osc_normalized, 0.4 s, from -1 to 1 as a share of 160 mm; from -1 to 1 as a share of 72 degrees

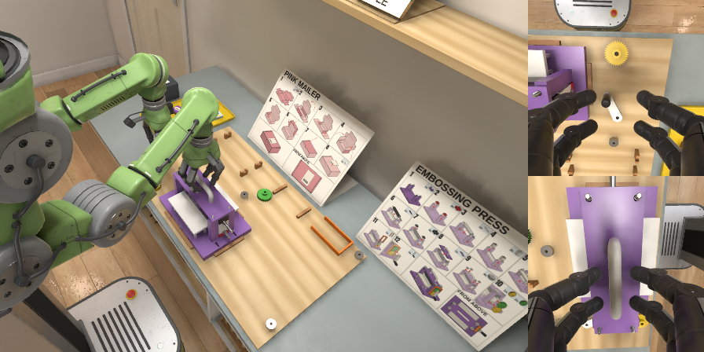R 419 -52 180, -3 0 -100, -100 -1 3, 28, tips 18 -22 146, 18 22 147, -18 22 147, -18 -22 146. L 401 143 173, 0 0 -100, 0 100 0, 41, tips 19 29 147, 18 -28 146, -18 -28 146, -18 28 146. Base. Camera 119 -595 895, 47 48 -74, 78 -63 9

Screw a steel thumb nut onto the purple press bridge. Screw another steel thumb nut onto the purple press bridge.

[-0.022, -0.217, 0.280, 0.000, -0.022, 0.000, 0.55, 0.000, 0.000, 0.000, 0.000, 0.000, 0.000, 0.000, 0.000, 0.000, 0.000, 0.000, 0.000, 0.000, 0.000, 0.000, 0.000, 0.000, 0.000, 0.35, 0.000, 0.000, 0.000, 0.000, 0.000, 0.000, 0.000, 0.000, 0.000, 0.000, 0.000, 0.000, 0.000, 0.000, 0.000]
